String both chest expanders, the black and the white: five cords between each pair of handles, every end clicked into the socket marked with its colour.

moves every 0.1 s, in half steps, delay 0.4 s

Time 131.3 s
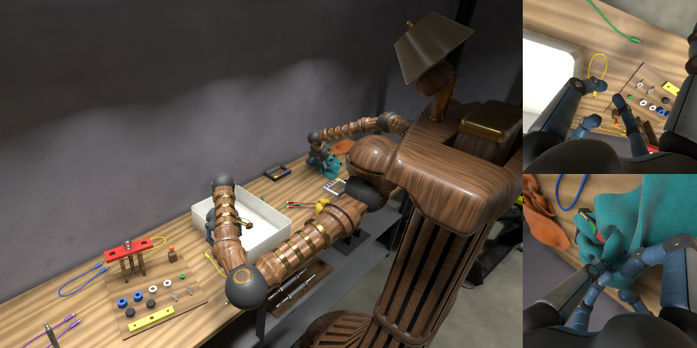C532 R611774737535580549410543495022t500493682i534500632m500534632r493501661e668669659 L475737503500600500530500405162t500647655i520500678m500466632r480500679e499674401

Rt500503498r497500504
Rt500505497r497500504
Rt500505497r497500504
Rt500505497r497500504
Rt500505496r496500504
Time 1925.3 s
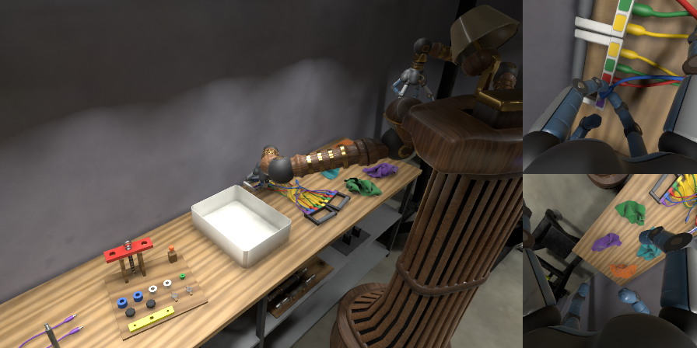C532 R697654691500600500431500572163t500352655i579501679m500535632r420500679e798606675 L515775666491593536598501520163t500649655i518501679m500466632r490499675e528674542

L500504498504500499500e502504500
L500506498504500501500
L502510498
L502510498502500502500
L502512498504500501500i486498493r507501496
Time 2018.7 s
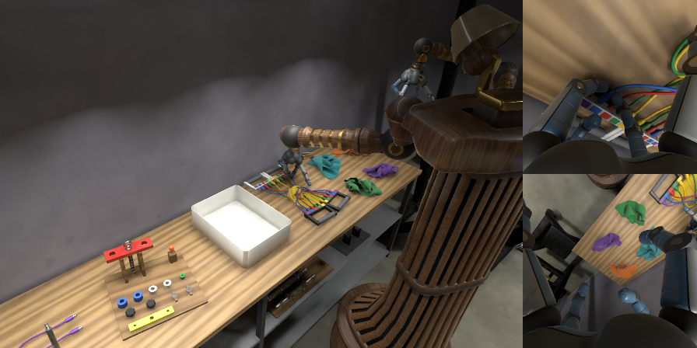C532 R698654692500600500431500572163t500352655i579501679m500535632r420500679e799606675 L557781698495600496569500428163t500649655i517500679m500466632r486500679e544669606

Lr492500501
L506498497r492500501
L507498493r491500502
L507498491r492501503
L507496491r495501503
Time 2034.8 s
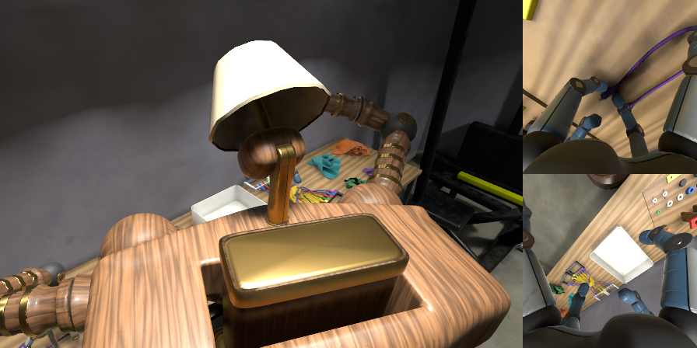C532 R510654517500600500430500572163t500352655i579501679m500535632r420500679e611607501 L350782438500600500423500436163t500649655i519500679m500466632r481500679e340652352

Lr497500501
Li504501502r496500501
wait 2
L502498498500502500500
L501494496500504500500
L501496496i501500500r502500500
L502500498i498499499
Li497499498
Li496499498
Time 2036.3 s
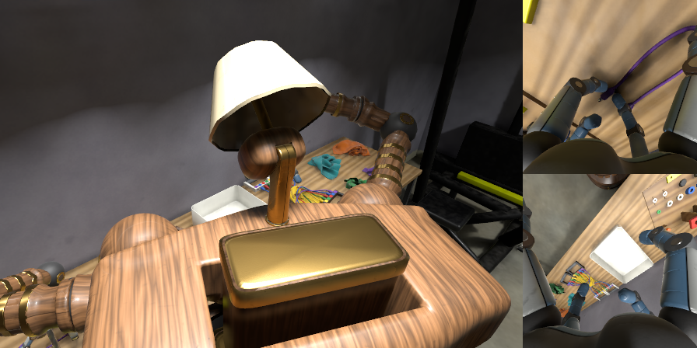C532 R510654517500600500430500572163t500352655i579501679m500535632r420500679e611607501 L349782438500600500422500437163t500649655i518500678m500466632r480500679e340651352

Li487500495r505500500
Li487500495r513500494
Li488500495
Li487501493
Li486501492
hold
Li488500493
Lr511500495
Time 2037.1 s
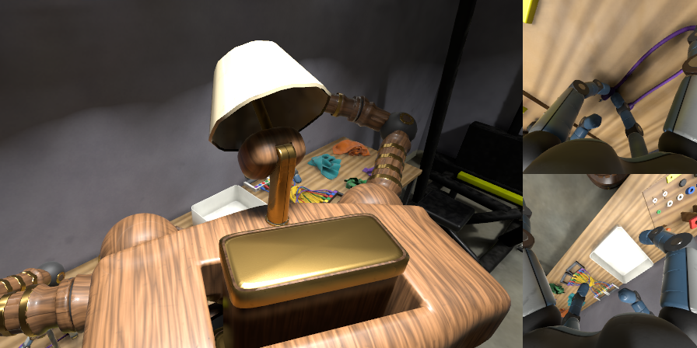C532 R510654517500600500430500572163t500352655i579501679m500535632r420500679e611607501 L349782438500600500422500437163t500649655i513500677m500466632r485500678e340651352

Li489500494
hold
hold
L504490497e499492506
L504482497e499486504
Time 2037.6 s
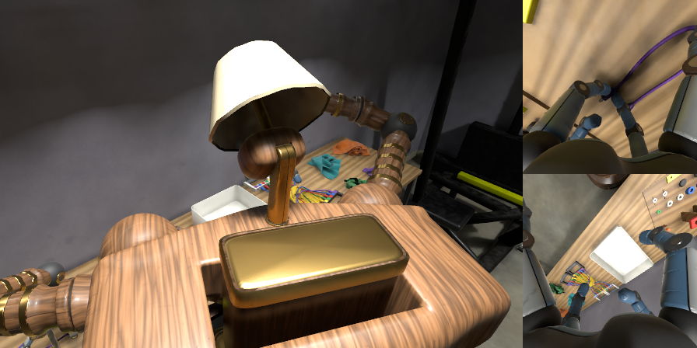C532 R510654517500600500430500572163t500352655i579501679m500535632r420500679e611607501 L349782438500600500422500437163t500649655i511500676m500466632r483500678e340651352

L502480500e499488504
L502482500e498488502
L502486498
L502494498
hold
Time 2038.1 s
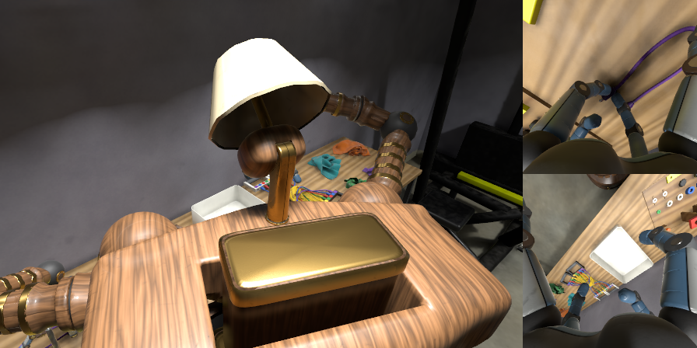C532 R510654517500600500430500572163t500352655i579501679m500535632r420500679e612606502 L350780437500600500422500437163t500649655i510500676m500466632r483500679e340649352

hold
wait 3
L502488500500498500500
L500480502500494500500
L499486504500484502500
L497494508500476502500
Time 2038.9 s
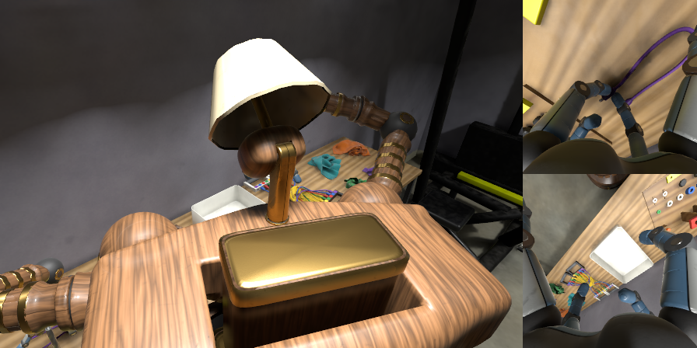C532 R510654517500600500430500572163t500352655i579501679m500535632r420500679e612606502 L350778437500600500422500437163t500649655i510500676m500466632r483500679e340648352

L498496510502472502500
L498498510503470504500
L497500508501470504500
L495498509501470504500
L496498511501470504500
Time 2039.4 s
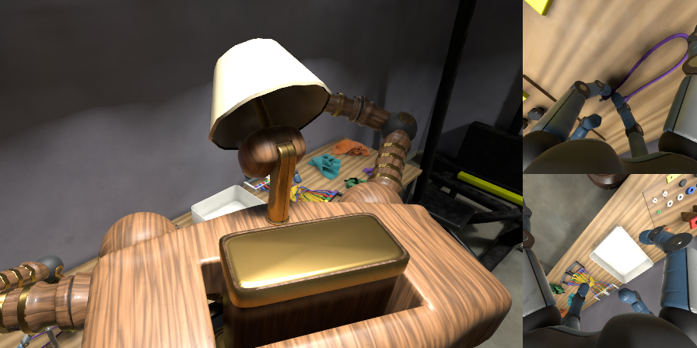C532 R510654517500600500430500572163t500352655i579501679m500535632r420500679e612606502 L349775439500600500430500428163t500649655i510500676m500466632r483500679e340647351

L498498510500470502500e498508514
L498498510500470502500e498508514
L498498510501470504500
L497498508501470504500
L495498509503470504500
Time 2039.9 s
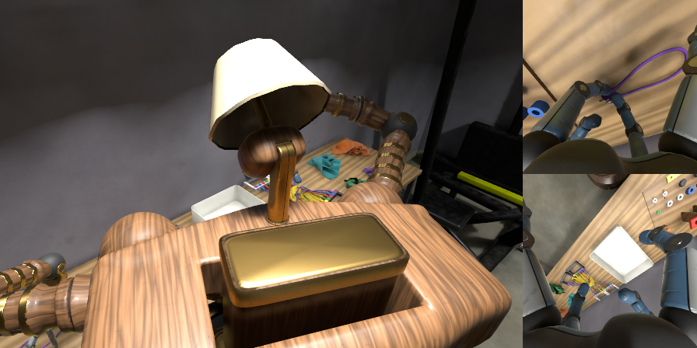C532 R510654517500600500430500572163t500352655i579501679m500535632r420500679e612606502 L347775442496600500454499411163t500649655i510500676m500466632r483500679e340651352

L498498510503470504500
L497498508500470502500
L495498509500472502500
L498498510501472504500e499510518
L498498510501470504500
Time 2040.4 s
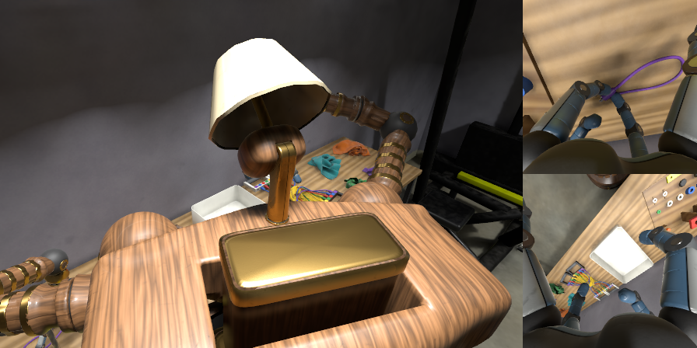C532 R510654517500600500430500572163t500352655i579501679m500535632r420500679e612606502 L346775445494600500482499402163t500649655i510500676m500466632r483500679e340655354

L498498510501470504500
L498498510500470502500
L497498508502470502500
L497498508503474504500
L499498506501480504500
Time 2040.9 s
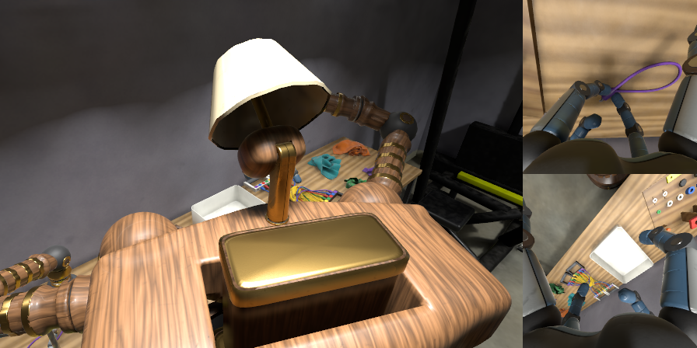C532 R510654517500600500430500572163t500352655i579501679m500535632r420500679e612606502 L344775448492600498511499401163t500649655i510500676m500466632r483500679e340658356

hold
L502498500500498500500
hold
hold
hold
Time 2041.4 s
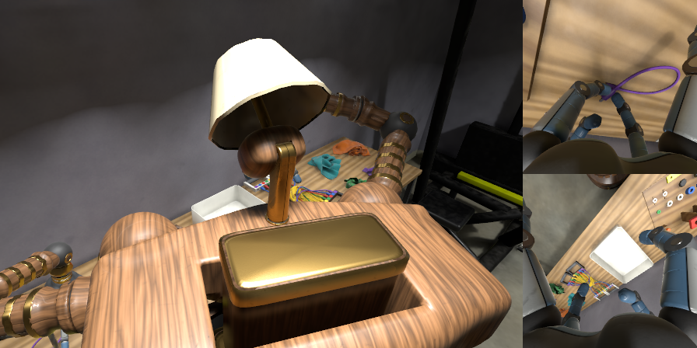C532 R510654517500600500430500572163t500352655i579501679m500535632r420500679e612606502 L343776451490599497537500407163t500649655i510500676m500466632r483500679e341662358

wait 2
L500502500
L498508502500498500500
L500508500e500504512
L502506500e499502510
L502504500e499502510
L504504499e499502508
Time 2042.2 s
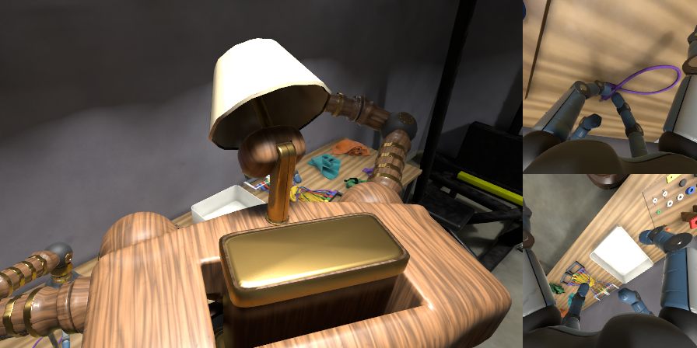C532 R510654517500600500430500572163t500352655i579501679m500535632r420500679e612606502 L342776451491599496538500407163t500649655i510500676m500466632r483500679e341663358

L502504498e501508506
L502506498
L502508498
L502510498
L502512498
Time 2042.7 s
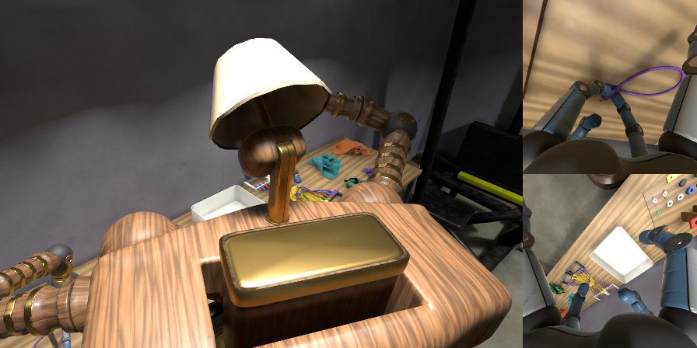C532 R510654517500600500430500572163t500352655i579501679m500535632r420500679e612606502 L342778451491599496538500408163t500649655i510500676m500466632r483500679e341663360

L502514498
L502514498i491500495
L502514498i491500495
hold
hold
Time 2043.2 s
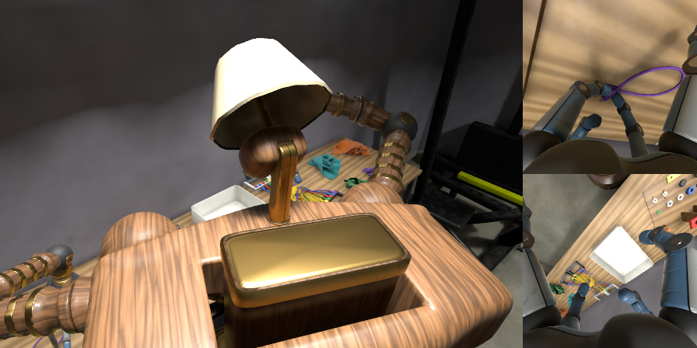C532 R511654516500600500430500572163t500352655i579501679m500535632r420500679e611606502 L342779451490599496538500408163t500649655i509500675m500466632r482501679e341664359

L501506496
L501498496
L502490498
L502486498
L504488497i490500494
L504492497
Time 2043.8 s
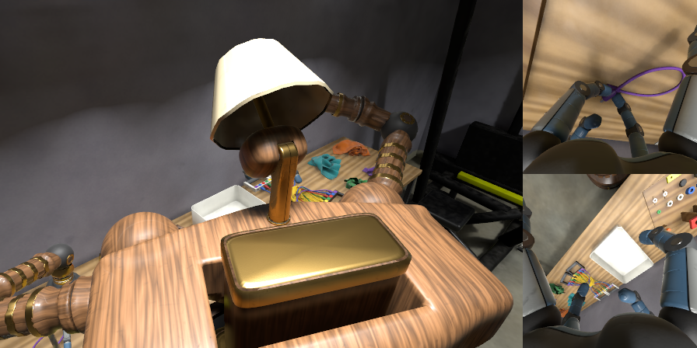C532 R511654517500600500430500572163t500352655i579501679m500535632r420500679e611606502 L342779451490599496538500408163t500649655i509500675m500466632r482501680e341664360

hold
hold
hold
hold
hold
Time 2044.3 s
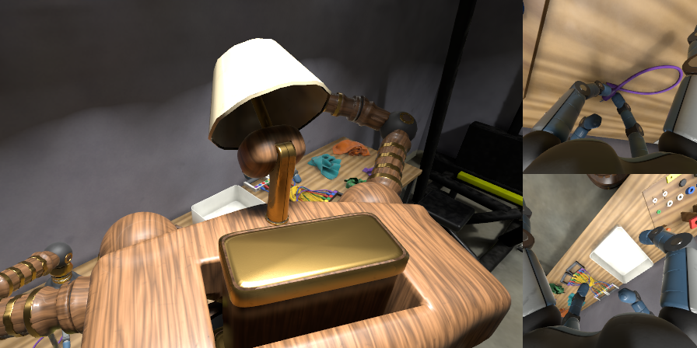C532 R510654517500600500430500572163t500352655i579501679m500535632r420500679e612606502 L342777451491599496538500408163t500649655i509500675m500466632r482500680e341663359

L504502499499504504500
L506506499497510507500
L506506499
L502504498499502504500
L502504498
L502504498
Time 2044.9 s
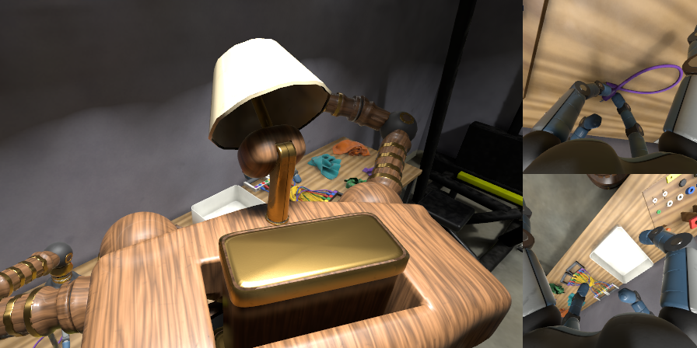C532 R510654517500600500430500572163t500352655i579501679m500535632r420500679e612606502 L342777451490599496537500407163t500649655i509500675m500466632r482500680e341663359

L502506498
L502508498
L502510498
L502512498
L502514498
